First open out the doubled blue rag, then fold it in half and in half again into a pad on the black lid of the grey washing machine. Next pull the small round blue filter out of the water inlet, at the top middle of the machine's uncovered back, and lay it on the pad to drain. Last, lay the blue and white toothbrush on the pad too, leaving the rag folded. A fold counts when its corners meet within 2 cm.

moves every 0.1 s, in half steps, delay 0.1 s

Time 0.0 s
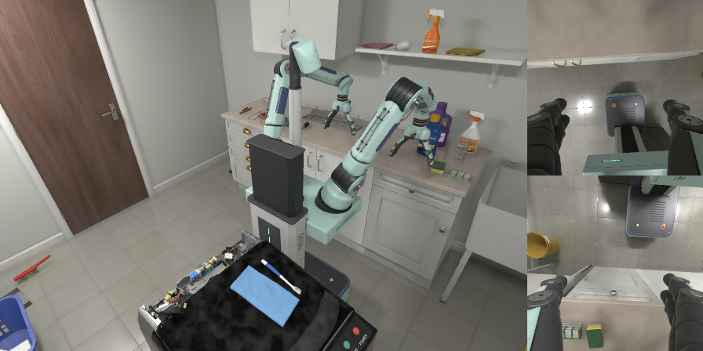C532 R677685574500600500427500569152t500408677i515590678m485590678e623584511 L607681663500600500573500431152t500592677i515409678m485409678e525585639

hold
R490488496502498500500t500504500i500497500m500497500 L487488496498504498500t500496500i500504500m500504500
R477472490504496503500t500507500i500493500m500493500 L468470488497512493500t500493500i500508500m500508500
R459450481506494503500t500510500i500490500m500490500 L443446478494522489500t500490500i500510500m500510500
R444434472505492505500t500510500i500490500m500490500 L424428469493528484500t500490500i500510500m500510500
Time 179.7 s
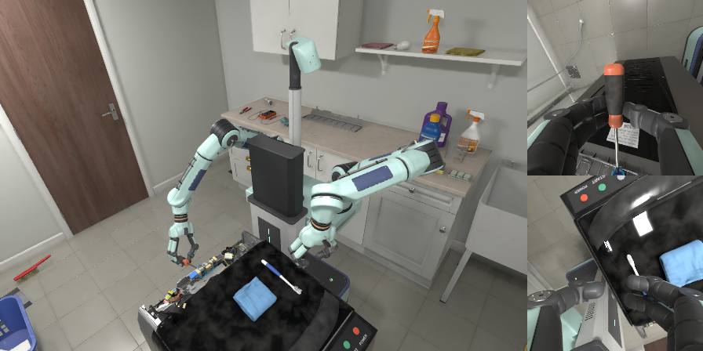C532 R531691421489599511405492471031t500472659i515526660m485525660e619615452 L399748478501588452572533561020t500522676i515479678m485480678e455621532

hold
hold
L502498498
L502496498
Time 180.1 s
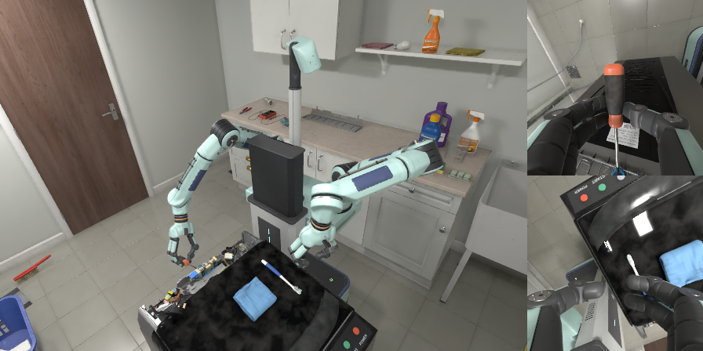C532 R531691421489599511405492471031t500472659i515526660m485525660e619615452 L399748478500588452572533561020t500522676i515479678m485480678e455621532

L502494500
L499496504
hold
L497498504
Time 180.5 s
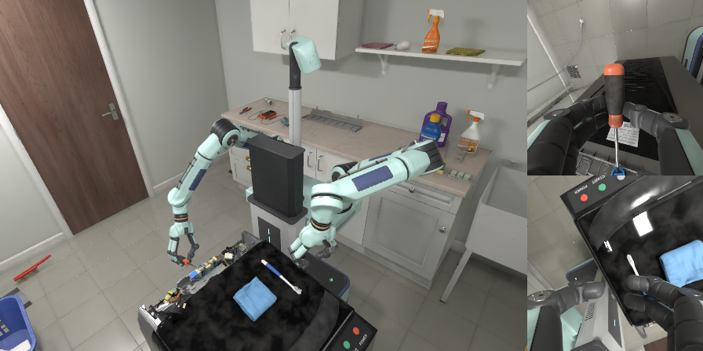C532 R531691421489599511405492471031t500472659i515526660m485525660e619615452 L399747478500588452572533561020t500522676i515479678m485480678e455621532

L498498502
hold
hold
hold
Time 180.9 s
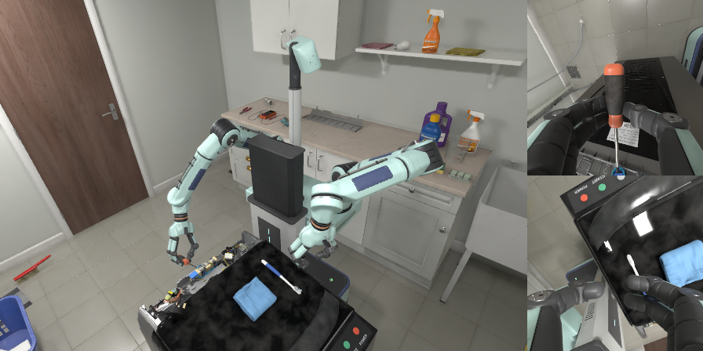C532 R531691421489599511405492471031t500472659i515526660m485525660e619615452 L398747478500588452572533561020t500522676i515479678m485480678e455621532

L500502500
L500506498
L503504496
L505500497
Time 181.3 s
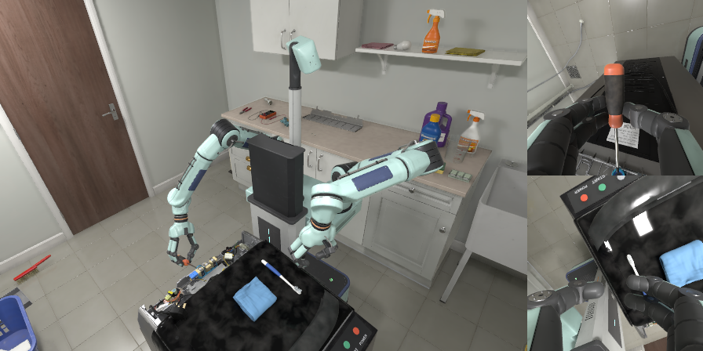C532 R531691421489599511405492471031t500472659i515526660m485525660e619615452 L399748478501588452572533561020t500522676i515479678m485480678e455621532

L504496499
L502494500
L500494502
L499496504
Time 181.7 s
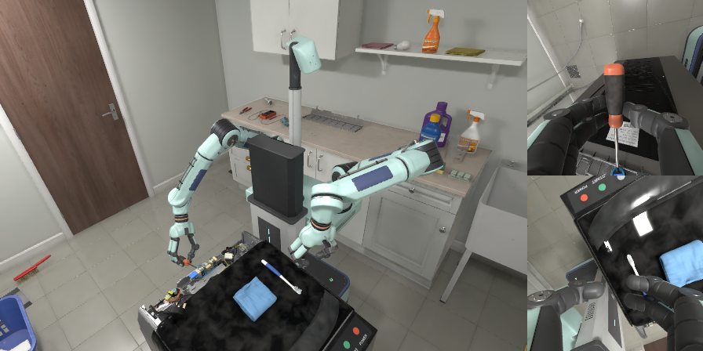C532 R531691421489599511405492471031t500472659i515526660m485525660e619615452 L399747477500588452572533561020t500522676i515479678m485480678e456621532

L499496504
L498498502
L496502499
L496508499
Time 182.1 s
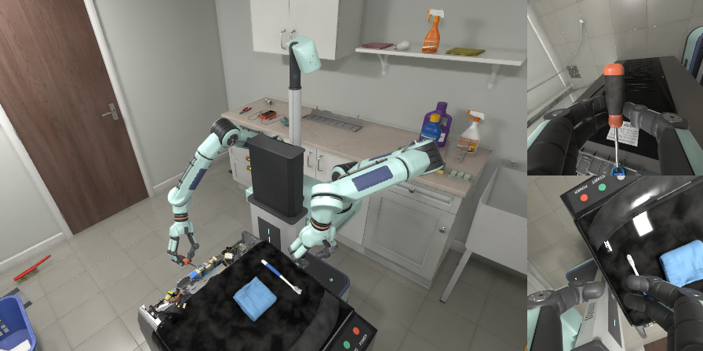C532 R531690421489599511405492471031t500472659i515526660m485525660e619615452 L399747478500588452572533561020t500522676i515479678m485480678e456620532

hold
hold
hold
L502500498
